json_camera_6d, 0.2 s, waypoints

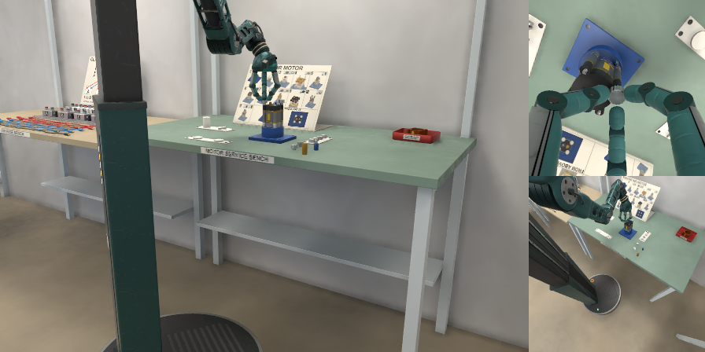R 0 -291 1654, 0 97 26, -88 -13 47, 19, tips 0 -18 151, 15 9 151, -15 9 151. Base. Camera 1166, 0 -96 -26
{"arm": {"position": [0.000, -0.291, 1.654], "rotation": [-0.482, 0.228, -0.846, -0.876, -0.127, 0.465], "gripper": 0.019, "thumb": [0.000, -0.018, 0.151], "index": [0.015, 0.009, 0.151], "middle": [-0.015, 0.009, 0.151]}, "base": [0.000, 0.000, 0.000]}

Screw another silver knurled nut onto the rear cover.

{"arm": {"position": [0.013, -0.302, 1.637], "rotation": [-0.451, 0.233, -0.862, -0.892, -0.118, 0.435], "gripper": 0.025, "thumb": [0.000, -0.022, 0.151], "index": [0.018, 0.011, 0.151], "middle": [-0.019, 0.011, 0.151]}, "base": [0.000, 0.000, 0.000]}
